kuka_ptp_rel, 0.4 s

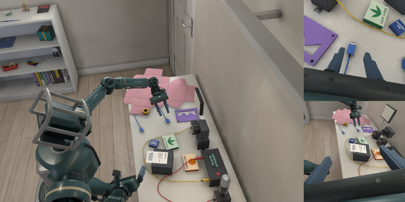R joints 33 44 11 142 -75 84 -25, 314 -138 301, 31 87 -39, 91 -14 40, 110. L joints 92 59 -118 49 -24 74 -100, 546 426 56, 22 -68 -70, -95 -31 0, 44. Torso joints 257. Base. Camera 377 -829 1342, 6 73 -68, 99 -14 -7

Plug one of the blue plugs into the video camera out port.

R: PTP_REL {A1 -0.02, A2 -0.01, A3 -0.01, A4 -0.04, A5 -0.01, A6 0.01, A7 -0.05}
L: PTP_REL {A1 -1.90, A2 -4.33, A3 1.03, A4 -6.51, A5 0.78, A6 4.53, A7 -3.27}
